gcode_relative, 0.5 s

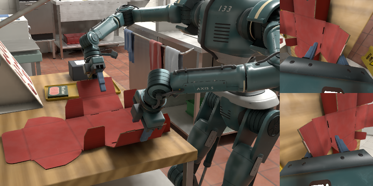R 486 -189 77, 2 56 -83, 5 83 56, 56. L 504 174 77, -3 -56 -83, 5 83 -56, 56. Base. Camera 930 996 523, -43 -84 -34, -89 46 0

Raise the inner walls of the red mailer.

T1 G91 G1 X4.3 Y83.7 Z35.9 A-5.6 B-0.1 C-0.2 S55.7
T2 G91 G1 X-3.9 Y-84.4 Z36.6 A5.8 B-0.2 C0.2 S55.7
